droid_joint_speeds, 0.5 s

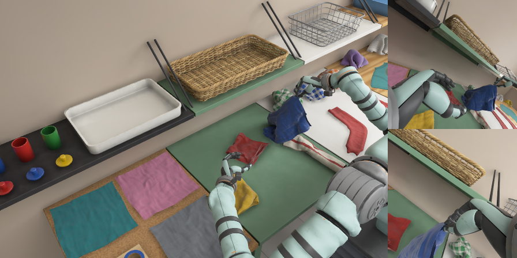R joints 33 27 -10 124 49 -96 65, 534 -158 251, 35 26 -90, 93 2 37, 0, tips 13 32 105, 18 40 105, 6 40 106. L joints 1 60 -10 114 142 -32 12, 426 223 208, -1 -99 -17, -100 1 0, 45, tips 13 -11 104, 18 -68 105, 3 -68 105. Torso joints 238. Base. Camera -147 796 1028, 64 -42 -65, -58 -81 -4

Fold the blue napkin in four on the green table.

[0.40, 0.03, 0.12, 0.07, 0.69, -0.62, 0.53, 1.00, 0.000, 0.000, 0.000, 0.000, 0.000, 0.000, 0.000, 0.000, 0.000, 0.00, 0.00, 0.00, 0.00, 0.00, 0.00, 0.00, 0.44, 0.000, 0.000, 0.000, 0.000, 0.000, 0.000, 0.000, 0.000, 0.000, 0.000, 0.000, 0.000, 0.000]
